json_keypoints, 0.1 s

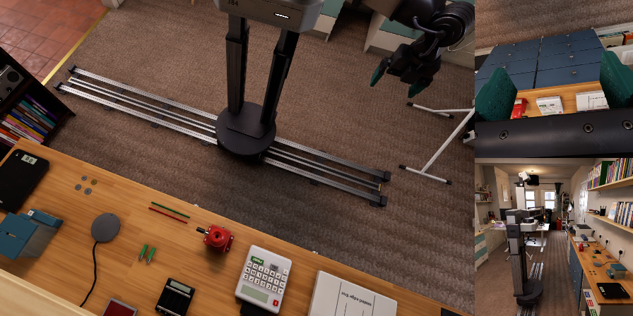R 259 477 573, 0 0 -100, 0 100 0, 94. Base. Camera 827 221 1094, -36 -12 -92, -36 93 2
{"arm": {"points": [258.5, 477.4, 693.2, 258.5, 420.4, 573.2, 258.5, 534.4, 573.2]}, "base": [0.0, 0.0, 0.000]}

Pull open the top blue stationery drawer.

{"arm": {"points": [258.5, 477.4, 693.2, 258.5, 440.4, 573.2, 258.5, 514.4, 573.2]}}
